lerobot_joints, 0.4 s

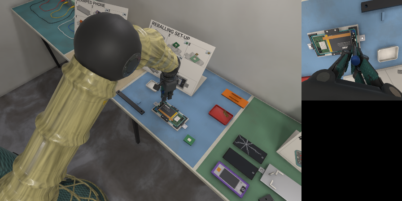R joints 140 16 -1 97 -17 -43 45, 771 -365 90, 0 1 -100, 69 72 1, 8. Torso joints 548. Base. Camera 218 -550 856, 52 26 -81, 44 -90 -1
{"j1.pos": 139.8, "j2.pos": 16.1, "j3.pos": -0.9, "j4.pos": 97.3, "j5.pos": -16.6, "j6.pos": -42.5, "j7.pos": 45.0, "grip.pos": 7, "t1.pos": 547.6, "forward.pos": 0.0, "left.pos": 0.0, "turn_left.pos": 0.0}

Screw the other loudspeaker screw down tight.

{"j1.pos": 140.0, "j2.pos": 12.8, "j3.pos": -4.6, "j4.pos": 98.0, "j5.pos": -9.8, "j6.pos": -41.3, "j7.pos": 57.2, "grip.pos": 6, "t1.pos": 547.5, "forward.pos": 0.0, "left.pos": 0.0, "turn_left.pos": 0.0}
